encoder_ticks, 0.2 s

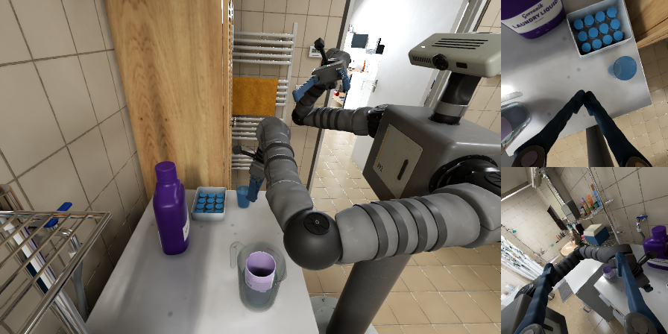R joints 68 44 -14 142 -108 81 27, 342 -54 499, 35 91 -21, 84 -41 -37, 124. L joints 83 19 -78 104 -144 116 21, 509 -15 142, 20 -8 -98, -40 -92 0, 0. Camera 499 613 627, 3 -86 -50, -100 -6 5
2824,2545,1892,3668,814,2971,2357,124,2989,2259,1156,3227,410,3366,2283,0

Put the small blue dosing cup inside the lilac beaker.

2823,2544,1893,3668,815,2970,2356,124,2998,2128,1134,3050,434,3357,2250,0
